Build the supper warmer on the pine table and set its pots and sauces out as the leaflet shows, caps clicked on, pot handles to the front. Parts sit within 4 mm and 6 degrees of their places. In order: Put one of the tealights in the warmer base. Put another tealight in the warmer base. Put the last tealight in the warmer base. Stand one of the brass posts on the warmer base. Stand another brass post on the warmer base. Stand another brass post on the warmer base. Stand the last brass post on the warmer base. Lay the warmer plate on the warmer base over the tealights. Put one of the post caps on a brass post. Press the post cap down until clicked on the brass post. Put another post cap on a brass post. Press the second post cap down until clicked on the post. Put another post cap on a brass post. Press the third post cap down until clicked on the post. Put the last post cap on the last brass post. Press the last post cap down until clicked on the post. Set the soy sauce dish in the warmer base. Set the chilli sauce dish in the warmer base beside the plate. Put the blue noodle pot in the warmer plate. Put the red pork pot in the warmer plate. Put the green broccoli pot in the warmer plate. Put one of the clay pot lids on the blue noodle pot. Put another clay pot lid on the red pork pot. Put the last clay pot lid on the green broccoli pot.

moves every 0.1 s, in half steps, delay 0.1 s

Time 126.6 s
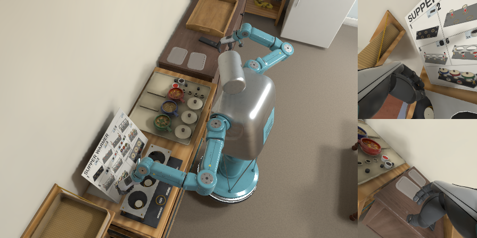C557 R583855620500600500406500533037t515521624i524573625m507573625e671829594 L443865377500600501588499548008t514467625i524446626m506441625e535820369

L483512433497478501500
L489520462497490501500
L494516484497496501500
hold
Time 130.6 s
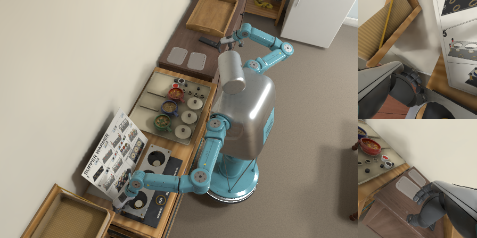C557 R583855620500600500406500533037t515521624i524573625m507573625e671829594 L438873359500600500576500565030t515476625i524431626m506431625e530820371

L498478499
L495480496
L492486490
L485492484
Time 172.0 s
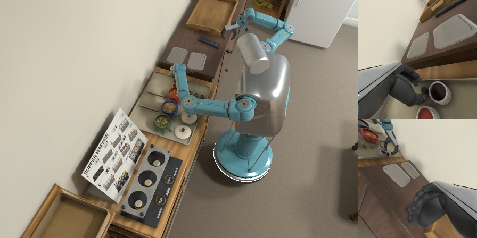C557 R593855654500600500402500517037t515521624i524573625m507573625e685829643 L501890588500600500535500406029t515474625i524431625m507430625e523843494

L500516500t500495500i500505500m500505500
Lt500495500m500505500
Lt500495500i499505500m500505500
L500500500t500495500i500505500m500505500
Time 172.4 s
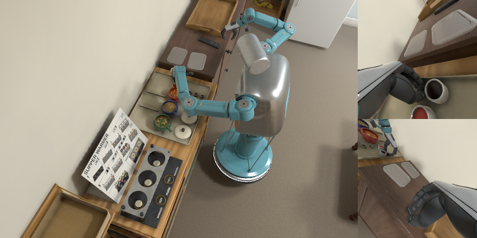C557 R593855654500600500402500517037t515521624i524573625m507573625e685829643 L501894588500600500535500406017t515468625i524436625m507436625e523845494

Lt500494500i500505500m500505500
Lt500497499i500501500m500501500
Lt500491497i499502499m499503498
Lt501487495i498504498m499505497
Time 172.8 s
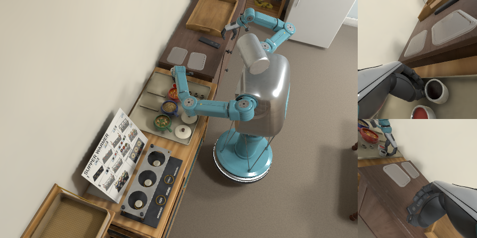C557 R593855654500600500402500517037t515521624i524573625m507573625e685829643 L501894588500600500535500406012t515466626i525439626m507440626e523845494

Lt501486495i499506498m499506497
Li499508497m500507497
hold
hold
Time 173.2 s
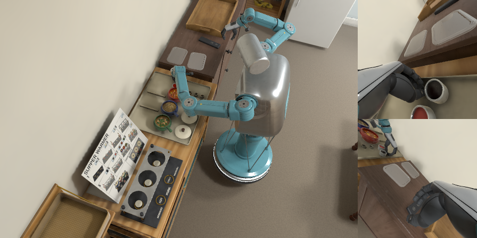C557 R593855654500600500402500517037t515521624i524573625m507573625e685829643 L501894588500600500535500406010t516464624i524439625m506440625e523845494

L500484500i498507498
L500466496
L499442484500498500500
L498428466500494500500e481460465
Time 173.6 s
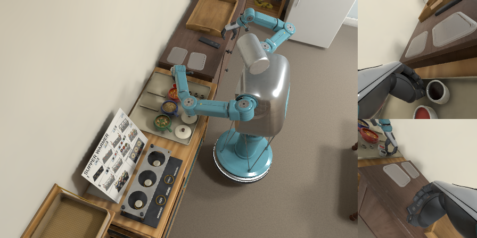C557 R593855654500600500402500517037t515521624i524573625m507573625e685829643 L501890587500600500535500406010t515464624i524439625m506440625e523843493

L493426433500490500500
L493434402500488500500
L492450379498486499500
L493466371498484499500
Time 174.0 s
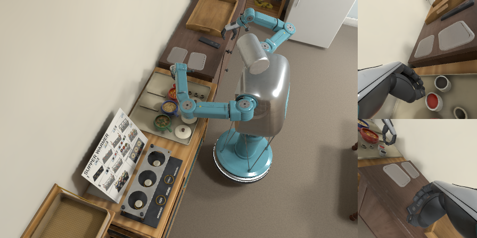C557 R593855654500600500402500517037t515521624i524573625m507573625e685829643 L501876575500600501541501409010t515464624i524439625m506440625e519836480

L492478369498484499500e509488376
L491486366499484497500e520486375
L490488363499486497500
L492490364498486499500
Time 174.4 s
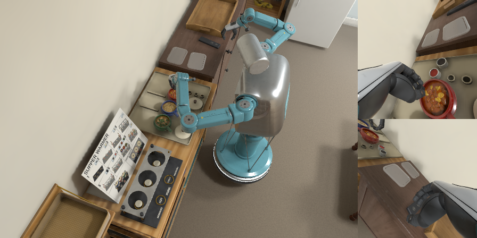C557 R593855654500600500402500517037t515521624i524573625m507573625e685830643 L499870548500600501551501414010t515464624i524439625m506440625e521834455

L492488364498484499500
L492488364498484499500
L492490364499484497500
L491490366499486497500
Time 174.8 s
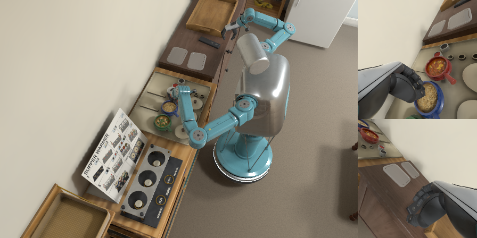C557 R593855654500600500402500517037t515521624i524573625m507573625e685829643 L498868520500600500560501420010t515464624i524439625m506440625e532832431

L491490366498486499500
L491488366500484500500
L491488366500484500500
L491488366498484499500
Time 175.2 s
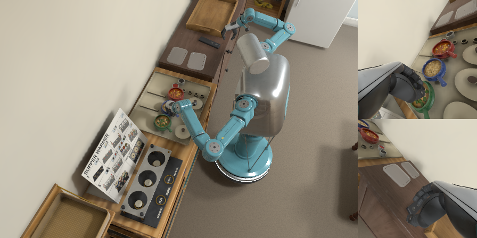C557 R593855654500600500402500517037t515521624i524573625m507573625e685829643 L497865492500600501569501427010t515464624i524439625m506440625e550827412

L490488365498484499500
L491488366498484499500
L491488366500486500500e573482475
L492492371500486500500e561492482
